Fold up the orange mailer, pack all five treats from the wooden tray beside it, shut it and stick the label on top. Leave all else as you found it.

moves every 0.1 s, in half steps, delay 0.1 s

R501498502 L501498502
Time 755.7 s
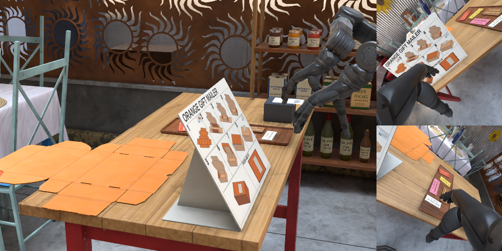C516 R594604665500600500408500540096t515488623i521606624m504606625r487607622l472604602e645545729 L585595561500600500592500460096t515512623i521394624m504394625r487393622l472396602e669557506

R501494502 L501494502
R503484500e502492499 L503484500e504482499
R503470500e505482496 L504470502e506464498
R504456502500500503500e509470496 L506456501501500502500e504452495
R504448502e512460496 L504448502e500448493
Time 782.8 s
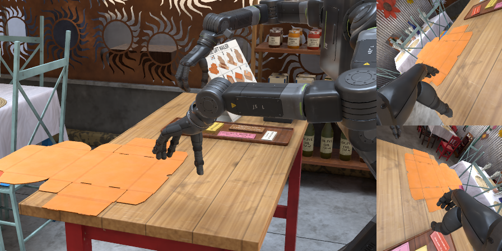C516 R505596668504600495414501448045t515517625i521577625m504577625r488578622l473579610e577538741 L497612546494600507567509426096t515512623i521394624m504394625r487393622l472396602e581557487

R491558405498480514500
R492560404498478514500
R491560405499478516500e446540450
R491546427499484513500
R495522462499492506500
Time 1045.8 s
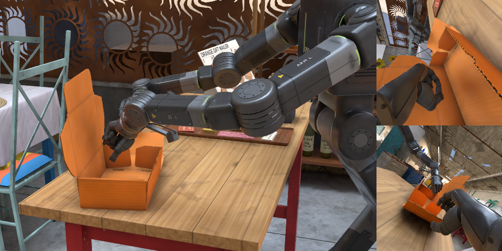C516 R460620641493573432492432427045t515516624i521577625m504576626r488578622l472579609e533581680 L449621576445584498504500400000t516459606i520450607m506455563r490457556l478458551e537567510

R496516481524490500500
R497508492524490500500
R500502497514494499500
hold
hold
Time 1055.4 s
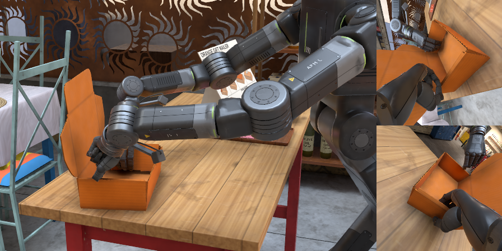C516 R458635605501600500491501400023t515531623i521569625m504570625r488569621l472567610e525577663 L444621543445584504494501400000t516459606i520450607m506455563r490457556l478458551e540567503

Rt502517495i500487497m501492498r500496499l500499500
R502500503t502517494i499486496m500492497r500495499l500498500
Rt502517494i499486496m500492497
Rt502518494i499486496m500492497r501495499
hold
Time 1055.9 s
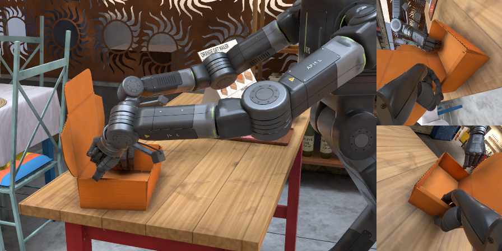C516 R458635606501600500491500400018t515534622i521566625m504567625r487566621l472565610e526577663 L444621543445584504494501400000t516459606i520450607m506455563r490457556l478458551e540567503

Rt503519493i500485495m500492497r501495499
Rt503521492m500492497r500495499l500499500
Rt503522492i499485495m500492497
Rt503523491i499485495m501492497r500495499
Rt503524491i499484495m501491497r500494499l500499500
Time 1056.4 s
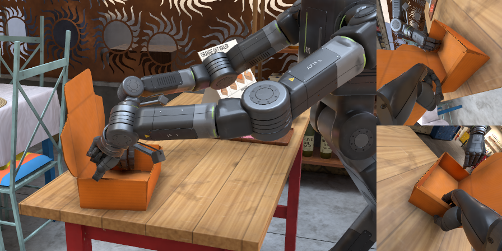C516 R458635606501600500491500400014t515536622i521564625m504565624r488565621l472564610e526577664 L444621543445584504494501400000t516459606i520450607m506455563r490457556l478458551e540567503

Rt503524490i499484494
Rr501494498
Rr501493498
hold
hold
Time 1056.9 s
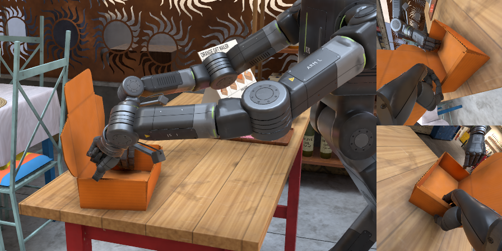C516 R459635607501600500491500400012t515536622i520563624m504563624r488563621l472564610e526577664 L444621543445584504494501400000t516459606i520450607m506455563r490457556l478458551e540567503

hold
hold
R499498498
R500496500
R500496500
R501496502
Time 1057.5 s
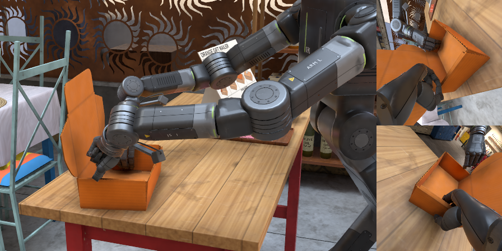C516 R459635607501600500491500400011t515537622i520562624m504563624r488563621l472564610e526577664 L444621543445584504494501400000t516459606i520450607m506455563r490457556l478458551e540567503

hold
R500498503t503522491r500493498
hold
Ri500484495m500491497l500498500
R500496500r501492497
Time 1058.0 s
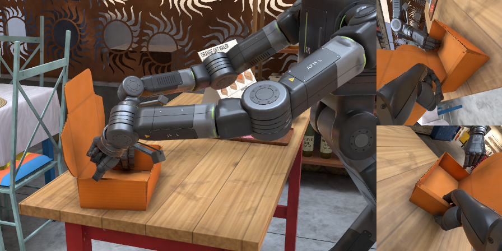C516 R459635607501600500491500400010t515538622i520562624m504563624r487562622l472563610e526577664 L444621543445584504494501400000t516459606i520450607m506455563r490457556l478458551e540567503

hold
hold
Rt503522491i500485494m500492496l500499500
hold
hold
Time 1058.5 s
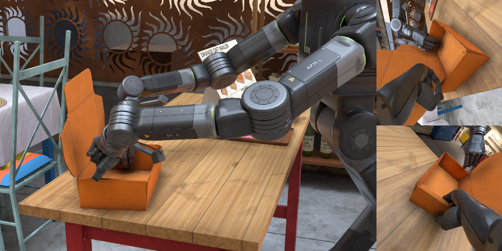C516 R458635607501600500491500400007t515539622i521560624m504561624r488561621l472561610e526577664 L444621543445584504494501400000t516459606i520450607m506455563r490457556l478458551e540567503

R500498500
hold
hold
R500498500
L506498501e501494492
L514474505e507486475
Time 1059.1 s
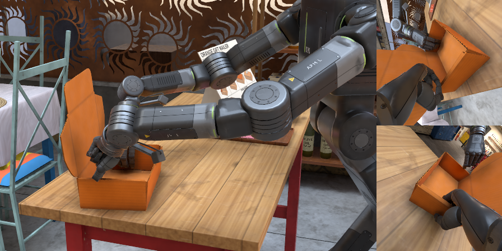C516 R458635607501600500491500400007t515539622i521560624m504561624r488561621l472561610e526577664 L444621543445584504494501400000t516459606i520450607m506455563r490457556l478458551e540566503

L527456520498498501500e516484461
Rt502520492r500493497 L542448541500496503500e526486454
L559458564499494506500e527490456
L569468581500492507500
L575476594501492509500
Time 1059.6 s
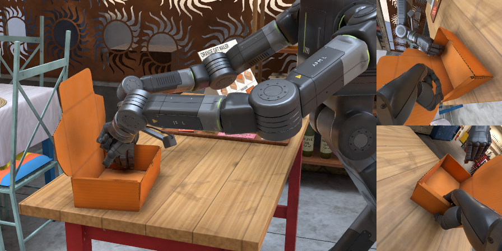C516 R458635607501600500491500400006t516540622i521561624m504560624r487559621l472561610e526577664 L453612552444583501498499400000t516459606i520450607m506455563r490457556l478458551e546563492

L575480596501492509500
L569486598501492509500
L560492600501492509500
L550502602501492512500
L538510603501494514500
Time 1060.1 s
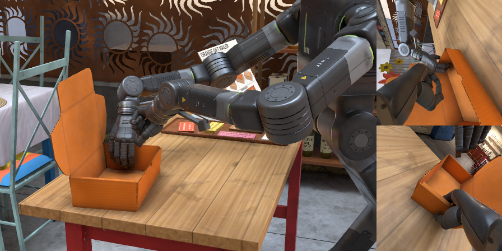C516 R458635607501600500491500400006t516540622i521561624m504560624r487559620l472561610e526577664 L469609575437578497504500400000t516459606i520450607m506455563r490457556l478458551e547568494

L526516600499494516500
Rt501519492i499484493r501495498 L515522595499496513500
L505526585499498508500
Rt501520492i500483493m501492497l500498500 L496528572499498506500
L496520552
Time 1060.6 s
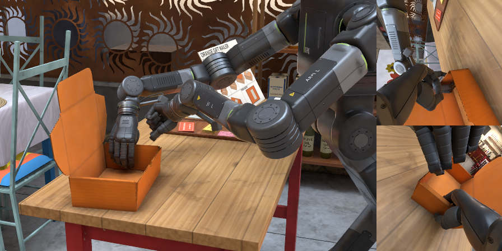C516 R458635607501600500491500400006t516540622i520561624m504560623r488558620l472561610e526577664 L473614599430571494508500400000t516459606i520450607m506455563r490457556l478458551e544580511

L497510527
hold
hold
L503498498
L503500498500502500500
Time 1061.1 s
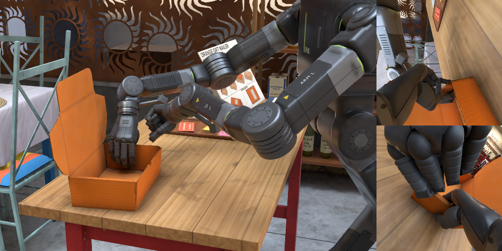C516 R458635607501600500490500400005t516540622i522560624m504559624r488558620l472559610e526577664 L472616604430571494509500400000t516459606i520450607m506455563r490457556l478458551e544581515

L501504494500512500500
L498510487500520500500
L496512488
Rt499520492i498483493m500492496 L500512493500506500500
L502512499
